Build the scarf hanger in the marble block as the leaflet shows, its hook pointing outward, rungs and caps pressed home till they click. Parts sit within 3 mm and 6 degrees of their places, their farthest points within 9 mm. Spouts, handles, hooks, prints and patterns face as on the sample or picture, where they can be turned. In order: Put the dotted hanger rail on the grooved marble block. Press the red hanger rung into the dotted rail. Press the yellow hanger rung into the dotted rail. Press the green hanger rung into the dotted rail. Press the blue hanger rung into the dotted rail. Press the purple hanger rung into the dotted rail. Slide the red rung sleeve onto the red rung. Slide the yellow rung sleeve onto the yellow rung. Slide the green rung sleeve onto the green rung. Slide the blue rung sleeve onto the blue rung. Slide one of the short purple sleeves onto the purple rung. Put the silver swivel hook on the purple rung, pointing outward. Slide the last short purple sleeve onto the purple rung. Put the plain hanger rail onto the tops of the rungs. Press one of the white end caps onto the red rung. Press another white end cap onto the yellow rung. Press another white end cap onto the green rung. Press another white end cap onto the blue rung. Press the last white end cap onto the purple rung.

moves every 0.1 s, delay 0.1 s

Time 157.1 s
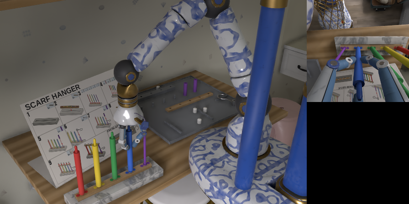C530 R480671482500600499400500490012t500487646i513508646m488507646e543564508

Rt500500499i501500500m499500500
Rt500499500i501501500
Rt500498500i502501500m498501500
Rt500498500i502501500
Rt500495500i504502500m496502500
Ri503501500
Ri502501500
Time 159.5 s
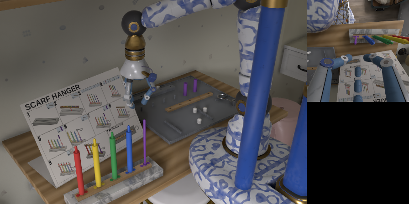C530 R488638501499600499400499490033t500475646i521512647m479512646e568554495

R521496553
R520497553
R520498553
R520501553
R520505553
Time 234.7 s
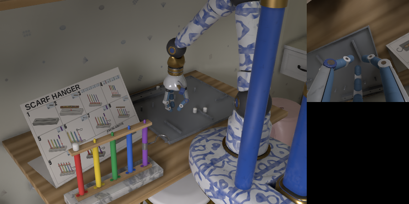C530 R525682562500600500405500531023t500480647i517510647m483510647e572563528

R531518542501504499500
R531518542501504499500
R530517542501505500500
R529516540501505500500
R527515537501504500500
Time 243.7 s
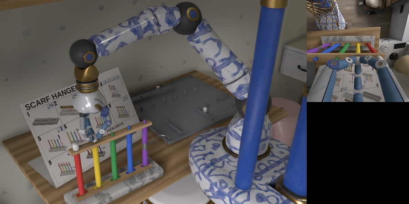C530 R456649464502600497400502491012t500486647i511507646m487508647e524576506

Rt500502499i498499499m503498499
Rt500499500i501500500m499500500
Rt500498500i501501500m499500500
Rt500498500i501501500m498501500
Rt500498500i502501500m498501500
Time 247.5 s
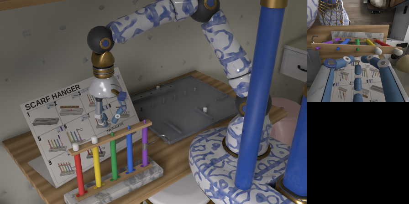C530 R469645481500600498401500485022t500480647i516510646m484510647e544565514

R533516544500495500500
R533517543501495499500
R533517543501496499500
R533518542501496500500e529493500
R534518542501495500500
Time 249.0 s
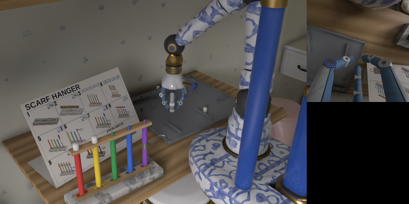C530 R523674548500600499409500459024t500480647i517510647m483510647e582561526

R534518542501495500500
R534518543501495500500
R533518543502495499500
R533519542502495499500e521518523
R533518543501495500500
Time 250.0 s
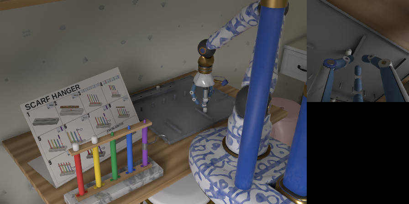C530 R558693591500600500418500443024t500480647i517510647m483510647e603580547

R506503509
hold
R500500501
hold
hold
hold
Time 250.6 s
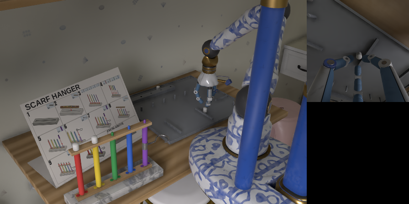C530 R561695594500600501418501442024t500480647i517510647m483510647e604581548

R500500500e488494498
Re476487495
R499500500e469485494
R500500500e469486494
Re470489494
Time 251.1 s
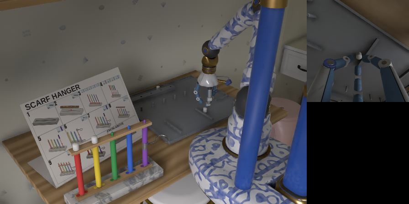C530 R561695594500600501418501442024t500480647i517510647m483510647e593575546

Re472491495
R500499501e477494496
hold
hold
hold
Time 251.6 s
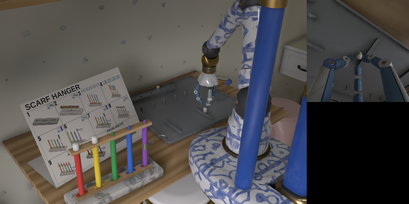C530 R561695594500600501418501442024t500480647i517510647m483510647e584573544

hold
R500502499
R500505499
R500509500
R499512500
R500512500
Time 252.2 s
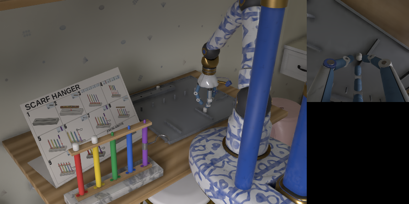C530 R561697594500600501419500442024t500480647i517510647m483510647e584574546

R500511500
R500508500
R500504500
hold
hold
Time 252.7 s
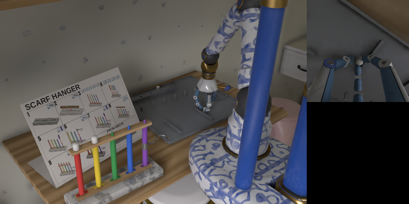C530 R561702594500600501419501442024t500480647i517510647m483510647e583576548

R500500500t500503500i498499500m503498500
Rt500506500i496498500m505497500
hold
Rt500506500i496497500m505497500
Rt500506500i499500500m501500500
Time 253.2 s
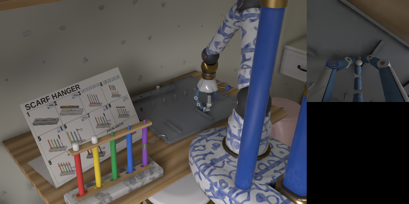C530 R561702594500600501419501442015t500486647i515508647m486508648e583576548

Rt500506500i500500499m501500499
Rt500503498i495497498m506497497
Rt500506496i489493495m512493494
Rt500509494i484490491m516490491
Rt500510494i484492491m516491491
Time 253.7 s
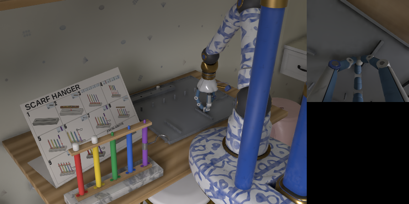C530 R561702594500600501419501442012t500488647i514507647m487507647e583576548

hold
hold
R499495499i485493492
R498488497
R493478489500502500500
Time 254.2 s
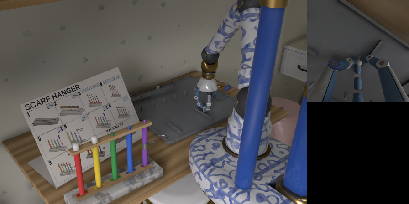C530 R560700594500600501419501442012t500489646i514507647m487506647e583575546

R487471480500503500500
R479469470500504500500
R472472463499504500500
R469475459499505500500
R468477458499505500500
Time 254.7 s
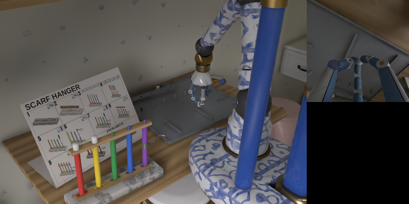C530 R548685578500600501415501448012t500489646i514507647m487506647e578563530

R468479457499505500500
R468480456499506500500i484494492m516493492
R467480456499506500500
R467479456499505500500
R467480456499505501500
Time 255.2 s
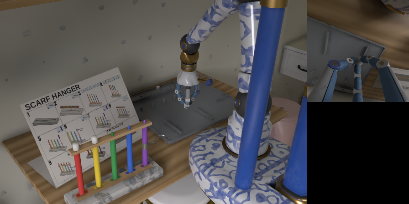C530 R531674555501600502410501457012t500489646i514508647m487507647e572556511

R467480456499505501500
R467480457499505501500
R466480457499505500500
R466479457499506500500
R466479456499506501500
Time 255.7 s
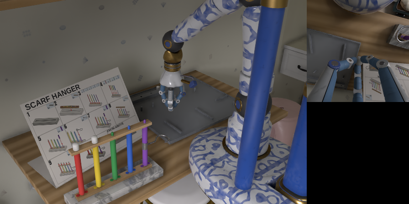C530 R514663532501600502406501466012t500489646i514508647m487507647e571554497

R466480456499505501500
R466480456499505500500
R466480457499505500500
R466480457499505501500t500509496m517494491
R466480456499505501500
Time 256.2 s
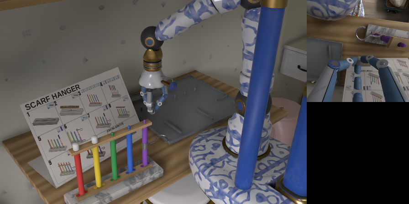C530 R496653509500600502403501475012t500489646i514508647m487507647e568554496

R466480456499506501500
R466481457499506500500
R466482456499505500500
R467485456499505501500e466512516
R468488456499505501500e463514511
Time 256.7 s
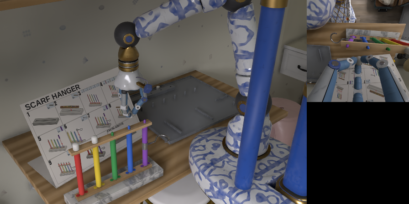C530 R478643486500600501401500485012t500489646i514508647m488507647e554559504

R472496461499505501500
R478504468499504500500
R487508481
R495507493
R499504499
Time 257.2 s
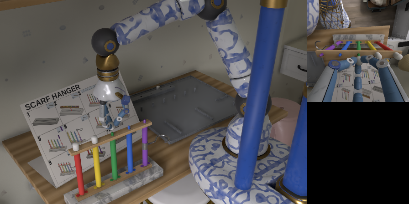C530 R468644473500600501400500490012t500489646i514508647m488507647e540564505

R500501500500500501500
R500500500
hold
hold
hold
R501501500
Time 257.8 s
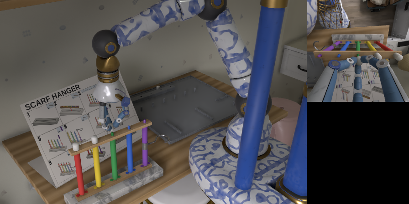C530 R468645473499600501400499490012t500489646i514508647m488507647e541564505

R501502500501500501500
R502504500502500502500
R502504500
R501504500501500501500
R500505500
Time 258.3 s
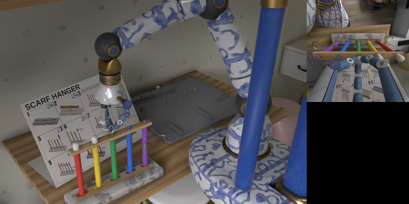C530 R469646473497600503401497490012t500489646i514508647m488507647e542564504

R501505500t500508496i483494491
R501504500
hold
R500501500
hold
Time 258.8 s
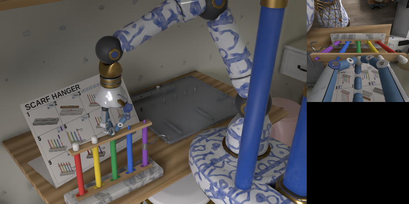C530 R469648472497600503401497490012t500489646i514508647m488507647e541564504

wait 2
R500502500
R500504500t500506497i487495493m513495493
Rt500502499i495498498m505498498
Rt500499500i501500500m499500500
Rt500499500i501501500m499501500
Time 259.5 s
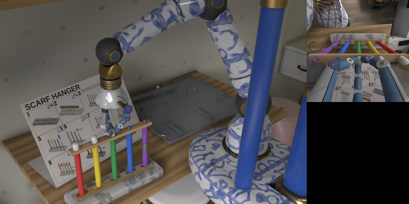C530 R469649472497600503401497490013t500489646i514508647m487507647e541564504

Rt500498500i501501500m499501500
Rt500498500i502501500m498501500
Rt500494500i504503500m496503500
Rm497502499
Rt500495500i501501500
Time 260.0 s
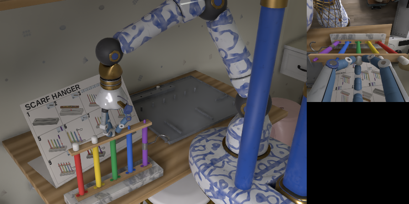C530 R469649472497600503401497490023t500483646i518511647m483510647e541564504

Ri499499499
R500499500i498499500
R499495500
R498490499t500503500i498499500m502499500
R498489499t500505500i495497500m504498500
R499490500
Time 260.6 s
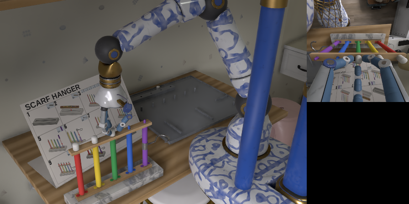C530 R468647472497600503401497490022t500482646i517510647m483510647e541564504

R500493500t500505500i495497500m504498500
R500496500t500505500i495497500m504497500
R500499500t500505500i495497500m504497500
R500501500t500505500i495497500m504497500
R500503500t500505500i495497500m505498500
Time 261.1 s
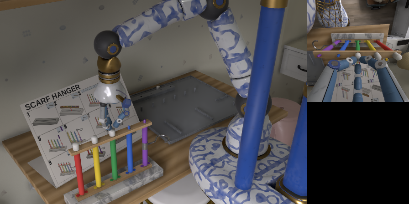C530 R468645472497600503401497490007t500489646i510506647m489506647e542563504

R500503500t500505500i495497499m505498500
R500504500t500504500i496497499m505497500
R500505500t500502500i498498499
R500507500t500505498i493496497m506496497
R500510501t500507497i491494495m508495495
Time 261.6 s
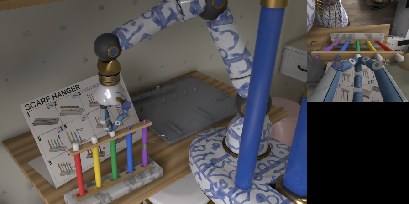C530 R468646472497600503401497490000t500493648i507504648m493505648e541564504

R500512501t500507496i490494494m509495494
R499512501
R499513501
hold
hold
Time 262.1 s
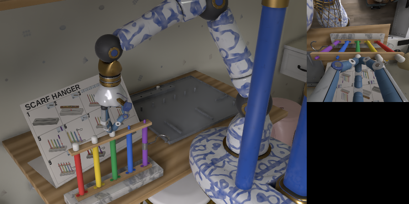C530 R469647472496600503401497490001t500494646i507506648m492506648e541564504

R499507501
R499501502m509493495
R500493508t500501499i494495496m505496496
R503485518t500493500i503500498m497500498
R508487533t500486501i510504499m490505500
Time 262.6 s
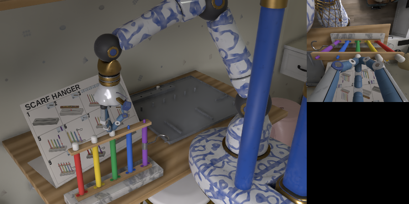C530 R468645474497600503401498490000t500494646i506505647m493505647e544563504

R510496544501500500500i510505500
R511507551
R511512554501500500500t500497500m496502500
R512515554i502501500
R512516554501500501500
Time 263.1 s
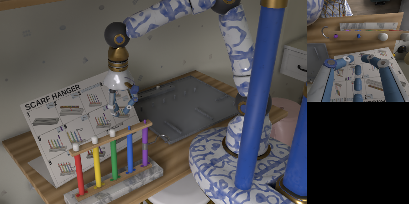C530 R474646499497600504401497490023t500480647i516509647m483510647e553560508

R511516553
R511516553502500500500e506502517
R511517553
R511517554
R512517553
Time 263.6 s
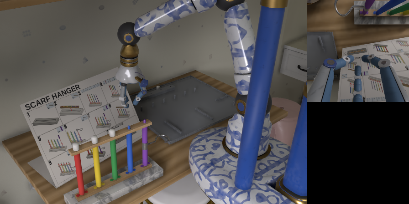C530 R480655527497600505401497490024t500480647i517510647m483510647e557561517

R512516553502500501500
R512517553
R511517553
R511517553
R511517553502501500500
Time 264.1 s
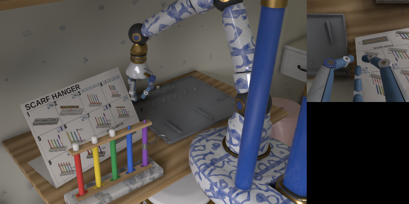C530 R486664555496600506401497490024t500480647i517510647m483510647e558566529

R511516553
R511517553
R511517553501500501500
R511517553502500501500
R511517553
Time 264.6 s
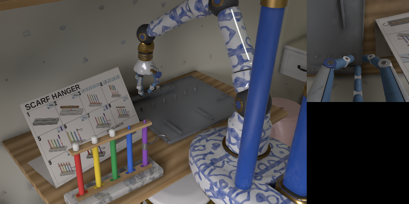C530 R493673584496600508401496490024t500480647i517510647m483510647e558575544

R511517553e503526528
R511517553502500501500e503528528
R511517553
R511517553
R510517553
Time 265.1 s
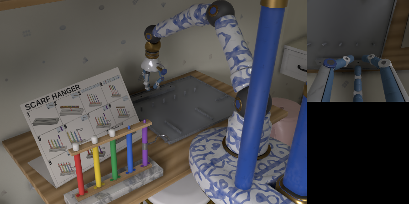C530 R499682612495599509401496490024t500480647i517510647m483510647e559591558

R510517553502500500500
R510517552
R509517551502500501500
R509516548502500501500
R507511536
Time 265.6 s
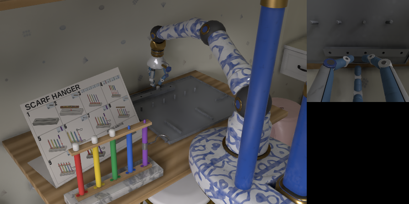C530 R506691639495599510401496490024t500480647i517510647m483510647e554616568

R503507522
R501502511
R500501504
R499500501
hold
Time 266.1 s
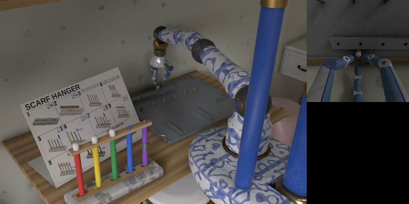C530 R508694647495599511401496490024t500480647i517510647m482510647e549626569

hold
hold
R500501500
R500504500
R500509500
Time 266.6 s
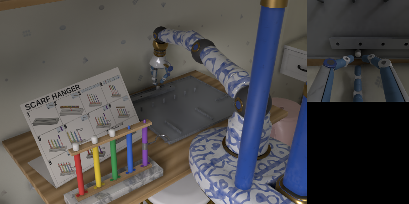C530 R507695648495599511401496490024t500480647i517510647m482510647e549626569

R500513500
R500514500
R500512499
R500508499
R500504500
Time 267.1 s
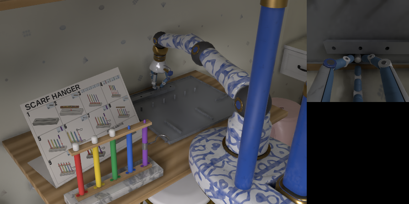C530 R507701647495599511401496490024t500480647i517510647m482510647e549629570

hold
hold
hold
Rt500505500i495497500m504498500
R500500500
Rt500505500m504498500
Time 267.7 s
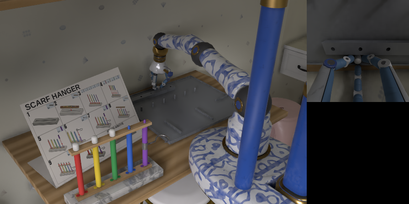C530 R507702648495599511401496490019t500483647i515509647m485509647e549629570

Rt500500499i500500499m504497500
Rt500500499m504497500
Rm504497500
Rm505498500
Rm505498500
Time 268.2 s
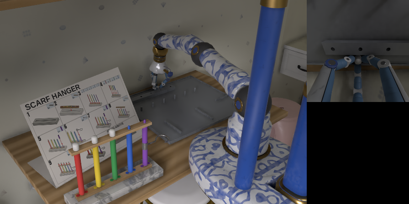C530 R507702648495599511401496490015t500483647i515509647m490506647e549630570

Ri499499500m502499499
Rt500505498i493496497m506496496
Rt500509496i488493494m510494493
Rt500511495i485492492m512493492
Rt500509496i489494494m510495494
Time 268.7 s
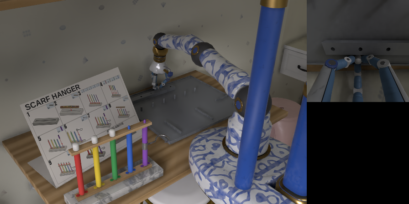C530 R507702648495599511401496490012t500484646i514508646m492504646e549629570

Rt500507497i491495496m507496496
hold
hold
R500495499i491494495
R499488497
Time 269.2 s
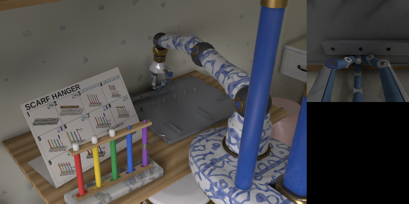C530 R507701647495599511401496490012t500484646i514509646m492504646e549629570

R496476491498500499500
R492467484496500498500
R487462475493500498500
R484461467491500497500t500509496i490492494m509495494
R484463462490500497500i488491493m511494493
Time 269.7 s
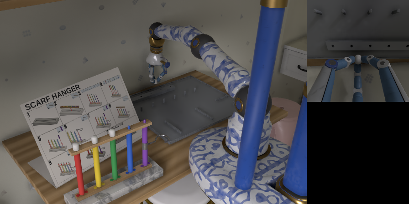C530 R502685637498600503400498491012t500484646i514509646m492504646e547619567

R484466458491500498500t500510495
R487470454494500499500
R492474451496500500500e521450486
R495477447498500501500e525449483
R497479446500500502500
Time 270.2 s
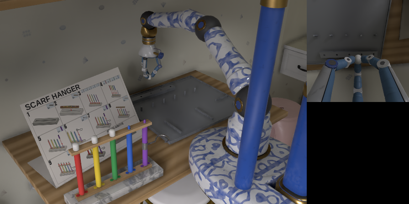C530 R496670613499600495400499491011t500484646i514508646m492504645e553596559

R498481445501500502500
R498483445501500502500
R497483444501500502500
R497484445502500502500
R496484444502500502500
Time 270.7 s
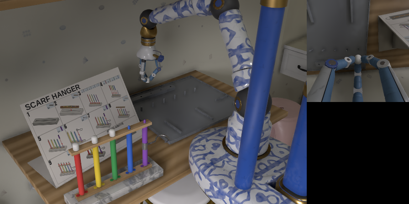C530 R494661585495600499401495490011t500484646i514508646m492504645e562574543

R496485444501500501500
R496485444501500501500
R495486445501500501500
R494486444501500501500
R494486444501500500500i487491492m510494494
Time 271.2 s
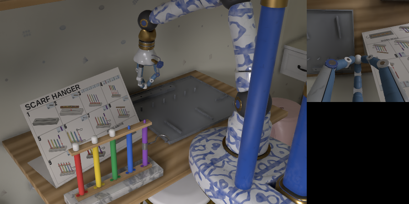C530 R491653555493600503401493490011t500484646i514508646m492504645e564561523

R494487445502500500500
R493487445
R493488444501500500500
R493488445501500500500
R493488445501500500500
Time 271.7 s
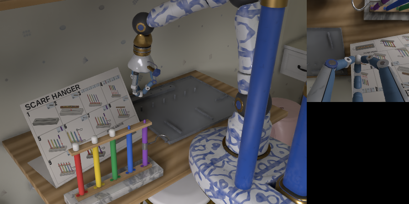C530 R487647526493599507401494490011t500484646i514508646m492504646e566556505

R493489445501500500500
R493490445502500499500
R492491445
R491492445501500499500t501507497i491493495m505497498
R492495446501500500500t501508496i490492494m507496497e485504507
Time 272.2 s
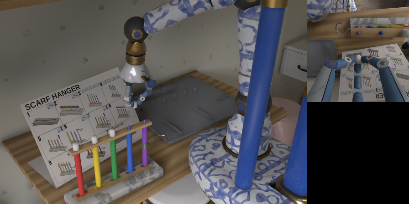C530 R483642497494599511401495490012t500484646i514508646m492504646e564555499

R493502453501500500500t501507497i491493495m505497498e482505509
R495508464t501508496i491492494m507496496e480506508
R497509478500500500500t501508497i491493495m506497497
R499507491
R500504498
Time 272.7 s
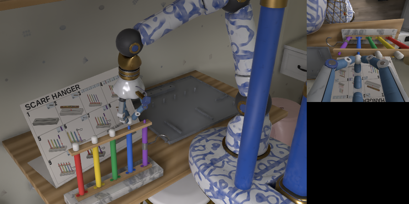C530 R481644481494599512401495490012t500484646i514508646m491504646e556557502

R500502500
hold
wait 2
R500500501
R499501501501500500500
R499503501502500500500
